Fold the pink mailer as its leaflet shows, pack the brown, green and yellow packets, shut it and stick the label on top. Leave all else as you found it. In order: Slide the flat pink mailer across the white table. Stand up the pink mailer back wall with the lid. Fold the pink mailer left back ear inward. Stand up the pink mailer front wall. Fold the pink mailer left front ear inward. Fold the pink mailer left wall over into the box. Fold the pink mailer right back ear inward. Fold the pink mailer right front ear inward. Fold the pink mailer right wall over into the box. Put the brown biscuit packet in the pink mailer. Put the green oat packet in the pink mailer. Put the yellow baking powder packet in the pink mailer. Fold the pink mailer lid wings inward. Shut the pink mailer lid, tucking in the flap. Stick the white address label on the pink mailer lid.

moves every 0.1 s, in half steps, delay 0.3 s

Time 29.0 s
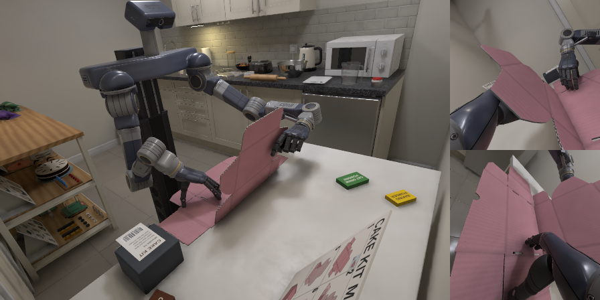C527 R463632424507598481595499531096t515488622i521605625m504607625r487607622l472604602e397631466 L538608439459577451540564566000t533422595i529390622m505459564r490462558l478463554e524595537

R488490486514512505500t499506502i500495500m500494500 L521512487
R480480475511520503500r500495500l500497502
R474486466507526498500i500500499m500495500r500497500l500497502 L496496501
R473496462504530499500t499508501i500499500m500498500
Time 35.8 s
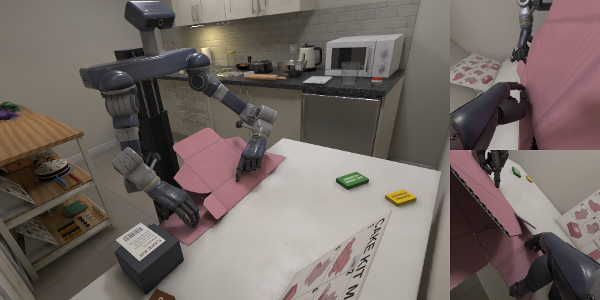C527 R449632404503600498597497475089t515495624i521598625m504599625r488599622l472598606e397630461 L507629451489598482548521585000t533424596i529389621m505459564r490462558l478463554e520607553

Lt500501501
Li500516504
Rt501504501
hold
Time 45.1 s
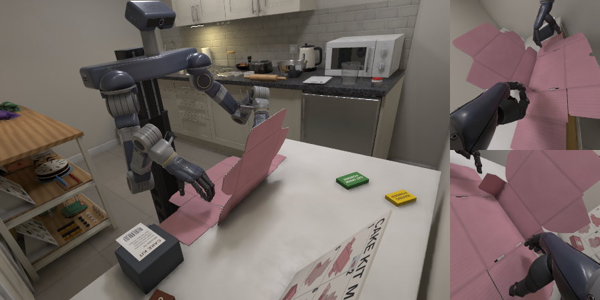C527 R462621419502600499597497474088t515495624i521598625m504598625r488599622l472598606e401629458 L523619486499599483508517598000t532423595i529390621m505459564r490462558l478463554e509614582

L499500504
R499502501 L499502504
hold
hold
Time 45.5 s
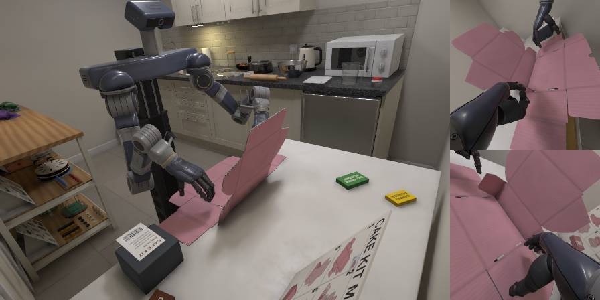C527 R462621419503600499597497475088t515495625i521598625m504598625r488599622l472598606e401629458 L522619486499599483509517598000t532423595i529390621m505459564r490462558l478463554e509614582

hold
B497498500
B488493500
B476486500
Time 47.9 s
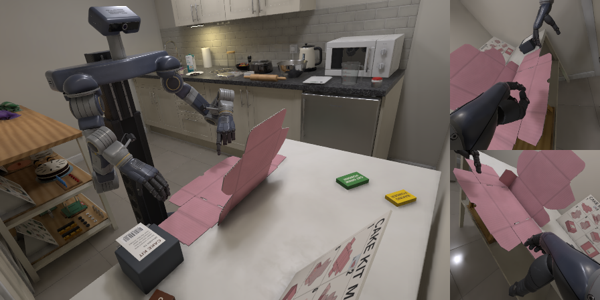C527 R424622425503600500597497474088t515495625i521598625m504598625r488599622l472598606e363629466 L485620493498599483509517598000t532423595i529390621m505459564r490462558l478463554e471614589

R585496441499486501500 L517502520493516485500
R584494442499486501500 L514500520494516483500
R583494446500488500500 L514498520496516485500
R576494465496484499500 L516500521494514486500
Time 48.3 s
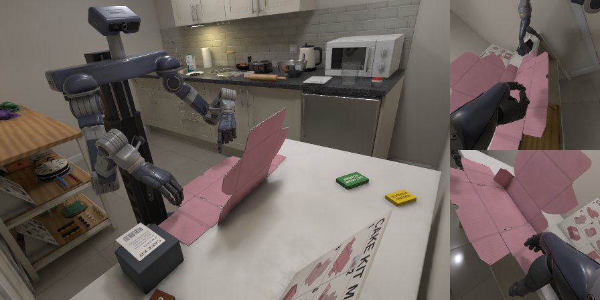C527 R439621415501600500598499482088t515495625i521598625m504598625r488599622l472598606e369623455 L488620496507597479520520596000t532423595i529390621m505459564r490462558l478463554e469615592

R566496486494478497500 L516502521493514485500
R553496512491474497500 L514500520494516483500
R543494533489468495500 L513500518494516483500
R539494543489466495500 L510502515493516485500
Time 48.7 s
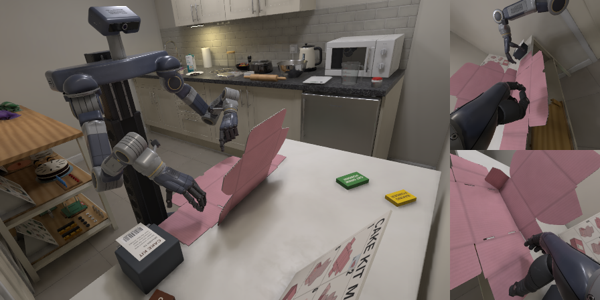C527 R457620405500600499600500494088t515495625i521598625m504598625r488599622l472598606e379612443 L492620500515595473533521592000t532423595i529390621m505459564r490462558l478463554e467615595

R536496546487466496500 L507504515493516485500
R538496547487464496500 L506506514496514485500
R536496546489464495500 L503506511496514485500
R536494546490466496500 L497510509494512486500
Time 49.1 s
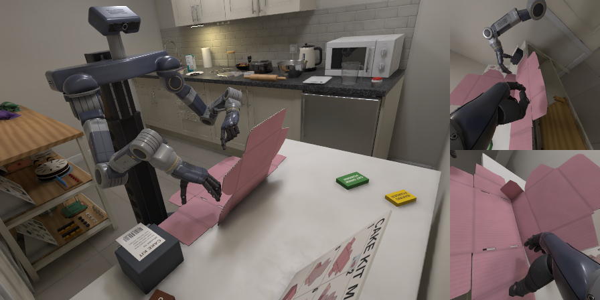C527 R467619412504600492598498519088t515495625i521598625m504598625r488599622l472598606e385609442 L496620503523591465547521586000t532423595i529390621m505459564r490462558l478463554e464616597

R536496546490466496500 L492514509496510487500
R535498545489466495500 L485518504497508489500e473512505
R535502542489466495500 L477522500496506490500e466516501
R532516536491472497500 L466526495497504492500
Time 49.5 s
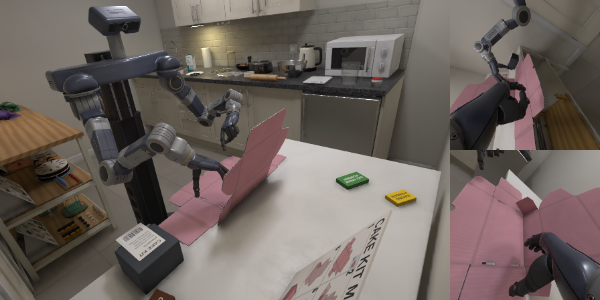C527 R476618422510598485589498545088t515495625i521598625m504598625r488599622l472598606e389607443 L496622505530586459558518580000t532423595i529390621m505459564r490462558l478463554e460618598

R529532531496478499500 L457532489498502493500
R529548522499482499500 L455536487498500493500
R523556514499486499500 L459536485498500493500
R511546508500492500500 L467536485499502496500
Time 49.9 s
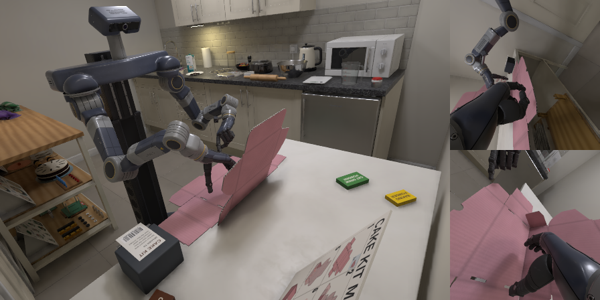C527 R484621430516597481576500565088t515495625i521598625m504598625r488599622l472598606e394605444 L491628505534583455562516577000t532423595i529390621m505459564r490462558l478463554e451623598

R503528503 L476538488500502497500
R499520501 L487538490e472506492
R497524500 L497536492500500500500e496498510
R497524500 L501524496e504496513
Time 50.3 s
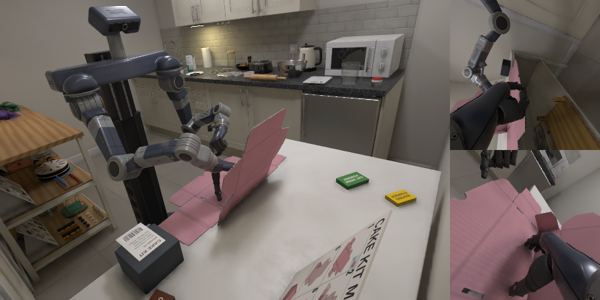C527 R489631433518597482570500571089t515495625i521599625m504598625r488599622l472598606e396605446 L483636501537580454563514576000t532423595i529390621m505459564r490462558l478463554e436629592

hold
hold
Rt500501500i501500500
hold
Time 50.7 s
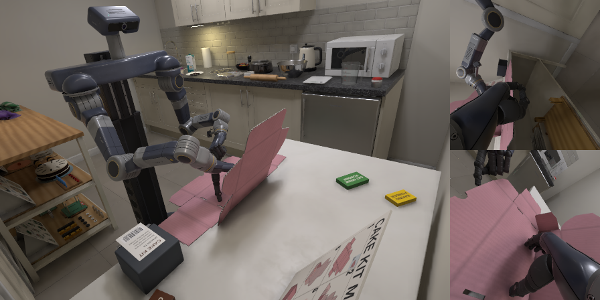C527 R489632433520596482570498571089t515494624i520599625m504598625r488599622l472598606e396606447 L482642500538580454563514576000t532423595i529390621m505459564r490462558l478463554e433629592

hold
Ri502500500 L501500499
Rt501502500 L503500497
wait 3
Rt500503501i502499501 L520496486
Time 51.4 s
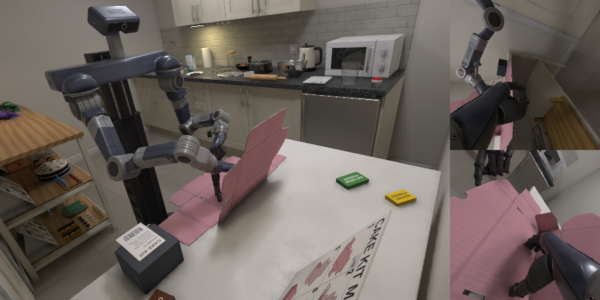C527 R489632433520596483570498571089t515494624i520599625m504598625r488599622l472598606e396606447 L483642500538580454564514576000t532423595i529390621m505459564r490462558l478463554e433629592

L536488471
L529458473
L520428483
L521422484501496504500
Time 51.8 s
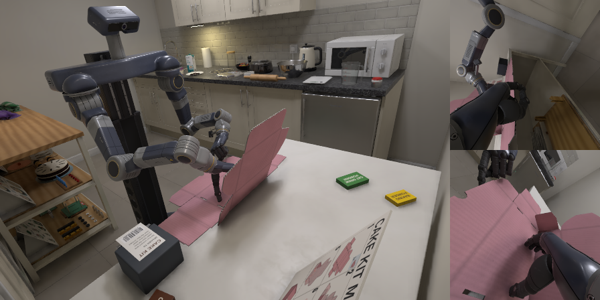C527 R489632433520596483570498571089t515494624i521599625m504598625r488599622l472598606e396606447 L486641497538580454563514576000t532423595i529390621m505459564r490462558l478463554e435629591

L528430477506494511500e608452501
Ri503499500 L533444471513490518500i497498499
Rt501503501 L536460468516486524500i496498499
L536476468517486528500
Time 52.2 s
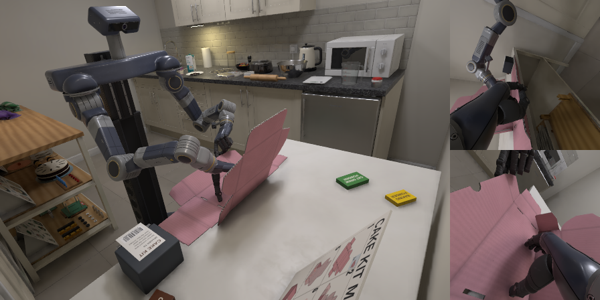C527 R489632433520596482571498571089t515495624i520599626m504598625r488599622l472598606e396606447 L492626493535583457562513577000t532423595i531391622m505459564r490462558l478463554e461620592

Ri504499501 L535488470516486529500
Ri504498501 L533496471516484529500i496497499
L532504473519486529500
Rt500503500 L532510473519486529500
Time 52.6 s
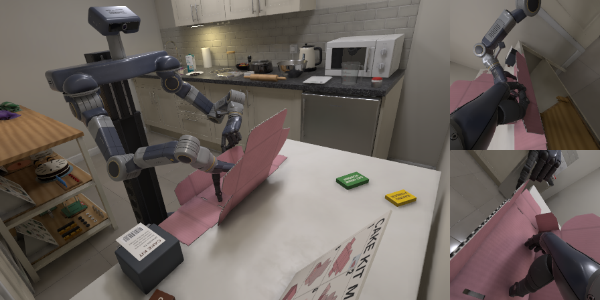C527 R489632433520596482571499571089t515495625i520599625m504598625r488599622l472598606e396606447 L498620487523593471553513584000t532423595i530391622m505459564r490462558l478463554e476611586

L531518474516486527500i496497499
L527526481513490518500
R496524501499498504500 L521530487507492510500
Rt500504501 L515530490504494504500
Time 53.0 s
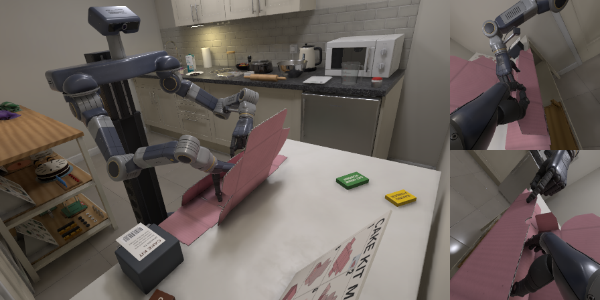C527 R489632433520596482571498570089t515495624i521599625m504598625r488599622l472598606e396606447 L504621482503599485542512590000t532423595i529390621m505459564r490462558l478463554e486602577

Ri504497500 L513530490
L510530490e501500496
L507532493i494501501
Li493501501
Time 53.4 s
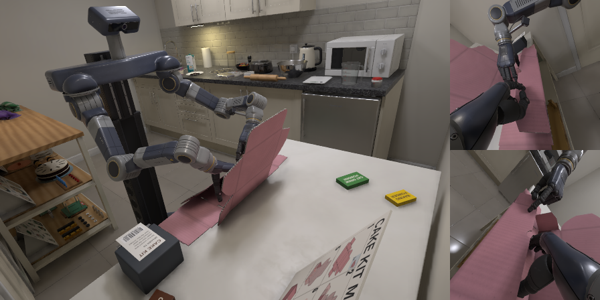C527 R489632433520596482571498571089t515495624i520599625m504598625r488599622l472598606e396606447 L508626479495599489537512592000t532423595i530388620m505459564r490462558l478463554e488600571

Rt501505501i505497501 L504526493
Li492504502
Li491505502
Rt501506501 L501524493510496496500i491506503
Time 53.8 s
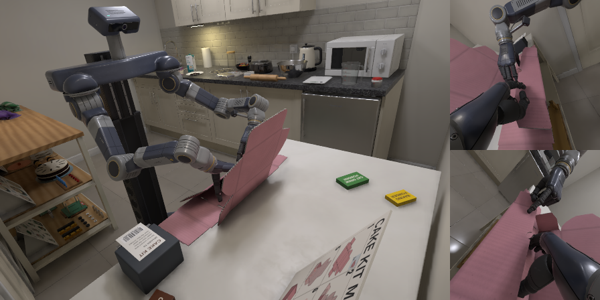C527 R489632433520596482571498570090t514494624i520599625m504598625r488599622l472598606e396606447 L509627479494599486538515591000t532423595i533386619m505459564r490462558l478463554e488600571

Ri506497501 Li490506503
Rt502506501 Li490506503
Ri506496502 Li489508503
L504526493i489508503
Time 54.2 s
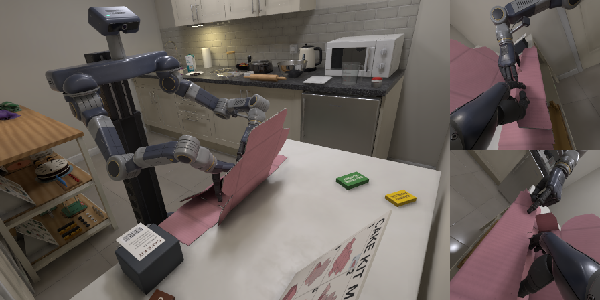C527 R489632433520596482571498570089t514494624i520599625m504598625r488599622l472598606e396606447 L509627479493599486539516591000t532423595i533386620m505459564r490462558l478463554e488601571

L504526493i488509503
Li488509503
Li488509503
Li488510503
Li487510504
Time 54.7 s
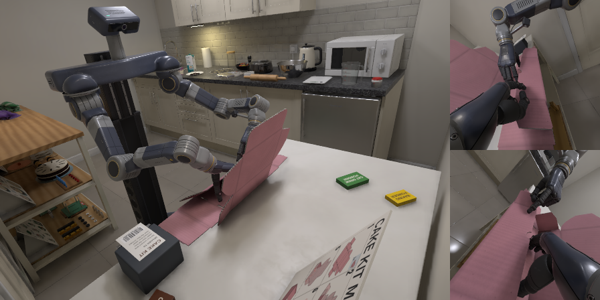C527 R489632433520596482571498570089t515495624i521599626m504598625r488599622l472598606e396606447 L508627478493599485539516591000t532423595i531388620m505459564r490462558l478463554e488601570

Ri505495501 L507528496
Li488510503
Ri506495500 Li488509503
hold
Rt502506502 Li489510503
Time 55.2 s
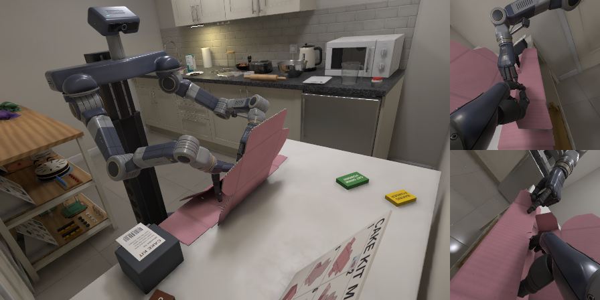C527 R489632433520596482571498570089t515495624i521599626m504598625r488599622l472598606e396606447 L508627478493599485539516591000t532423595i529389621m505459564r490462558l478463554e488601570

Ri505494501 Li489511503
L508526494
Li489512503
Ri504494502 Li489510503
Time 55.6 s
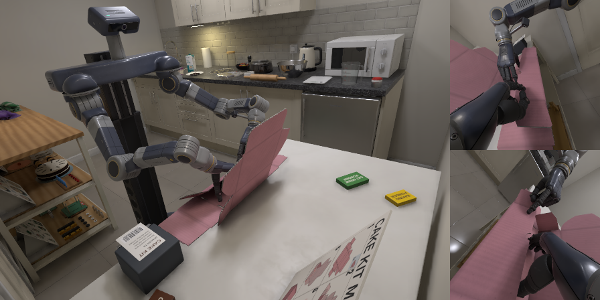C527 R489632433520596482571498570089t515495624i522599625m504598625r488599622l472598606e396606447 L508627478493599486539516591000t532423595i529388621m505459564r490462558l478463554e488601570

Li489511503
Rt503506501
Rt503505500
Ri504493501
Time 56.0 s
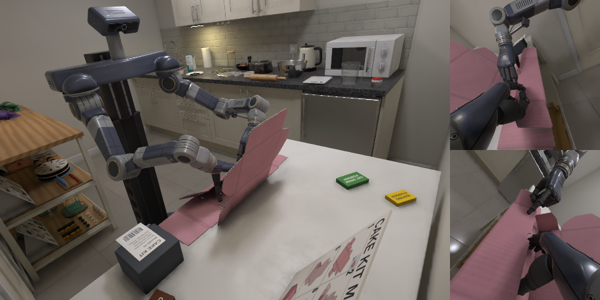C527 R489632433520596482571498570088t515495625i521599625m504598625r488599622l472598606e396606447 L508627478493599485539516590000t532423595i529389621m505459564r490462558l478463554e488601570

Li490512503
hold
Ri504493502
hold
hold
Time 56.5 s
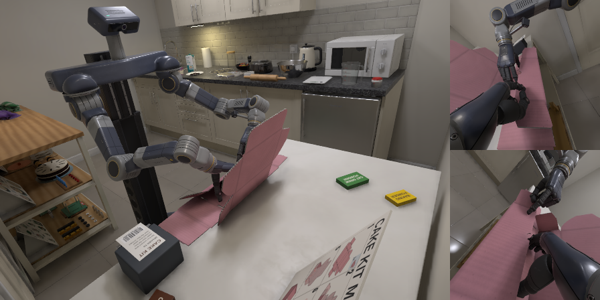C527 R489632433521596482571498570089t515495624i521599625m504598625r488599622l472598606e396606447 L508627478493599485539516590000t532423595i529390621m505459564r490462558l478463554e488601570

hold
hold
Ri503493501 Li490512503
hold
Ri503492501
Rt503506502
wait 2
Rt504506501
Li490513503
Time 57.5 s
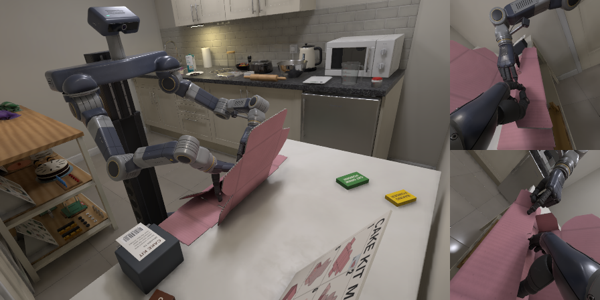C527 R489632433521596482571498571089t515495624i521599625m504598625r488599622l472598606e396606447 L508627478493599485539516590000t532423595i529390621m505459564r490462558l478463554e488601570

hold
hold
Ri503492502 Li490514504
hold
hold
Rt504506501
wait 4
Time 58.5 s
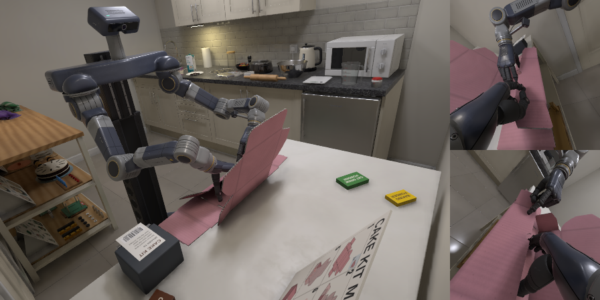C527 R489632433521596482571498571088t515495624i521599626m504598625r488599622l472598606e396606447 L508627478493599485539516590000t532423595i529390621m505459564r490462558l478463554e488601570

hold
Li490514504
hold
hold
hold
hold
Ri503491501
Rt505506501 Li491514504
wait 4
L508524500
L501510504
L495494511511494494500
Ri503491502 L488484519507498496500
R494524500 L481482526501504499500i494511503
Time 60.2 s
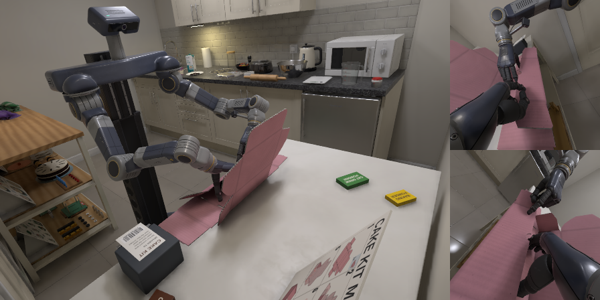C527 R489632433521596482571498571089t515495624i521598625m504598625r488599622l472598606e396606447 L508627478493599485539516591000t532423595i529390621m505459564r490462558l478463554e488601570

Rt503507502 L474490536494514503500
Rt502507502 L471502547490520504500i499502501
Ri501492502 L474516558489522506500i501499500e474524539
L477522561490520507500i505495499
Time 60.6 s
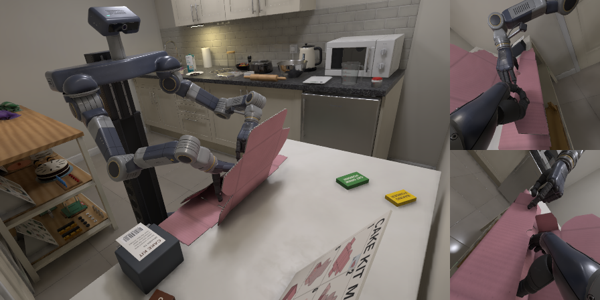C527 R490632433520596482570498571089t517495624i522598625m504598625r488599622l472598606e396606447 L504623482494599486542515590000t532423595i520403625m505459564r490462558l478463554e486602575

Rt501507501 L486516540i507491497
L496506513499504501500i507492497
Li505493497
Li503494498m501501500
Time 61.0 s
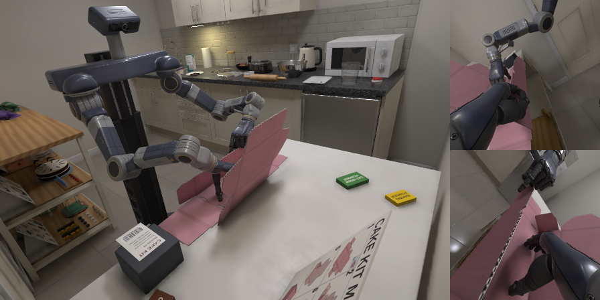C527 R489632433520596482570498571088t516495625i522598626m504598625r488599622l472598606e396606447 L499625493488597480553524582000t532423595i521402626m505459564r490462558l478463554e481607581

Ri501492501
Rt501506501
L500502500r500500501
Ri501493501 L500504500
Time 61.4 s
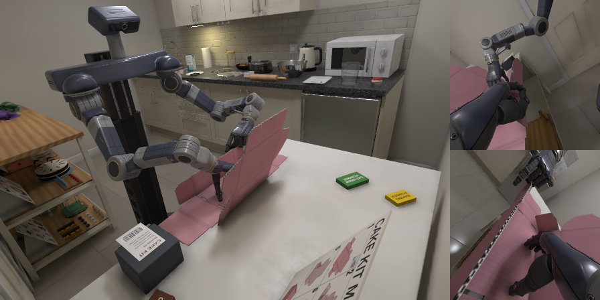C527 R489632433520596482570498571088t516495625i521598626m504598625r488599622l472598606e396606447 L498626494487597479554525580000t532423595i528392622m505460564r490462558l478463554e480608582

hold
Ri502493501
hold
hold
Rt501506500 L530512529501508501500m500499500r500500499
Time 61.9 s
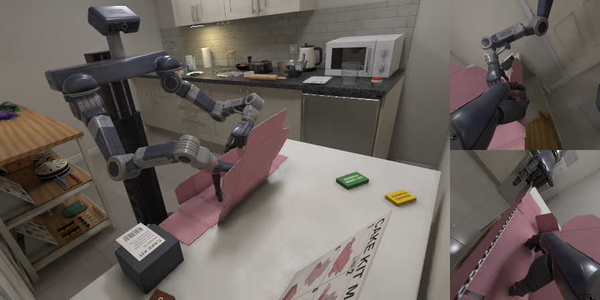C527 R489632433520596482570498571088t515495625i521598625m504598625r488599622l472598606e396606447 L498626495487597479554525580000t532423595i529390621m506460564r490462559l478463554e480608582

L562524554500514503500
Ri502493501 L573526540497514503500m499499500
Rt501505501 L565524507499510501500
L556516468500506500500
L546508438501502499500m500501500e537454436
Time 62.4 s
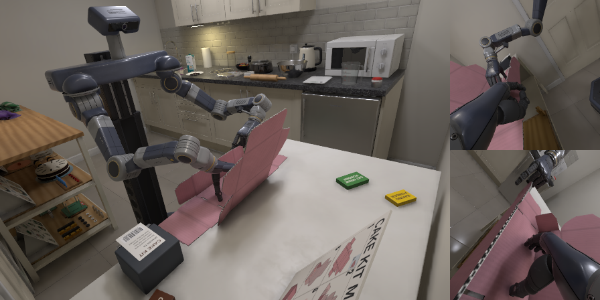C527 R489632433520596482570498571088t515495624i521598625m504598625r488599622l472598606e396606447 L507630502484597480559526577000t532423595i529390621m506459564r490462559l478463554e482606583

L523500422506500494500e530458434
L500494417511498489500e517468439
Ri502494502 L472488420515498484500e509480453
Ri502495502 L449488431518500484500i499498499
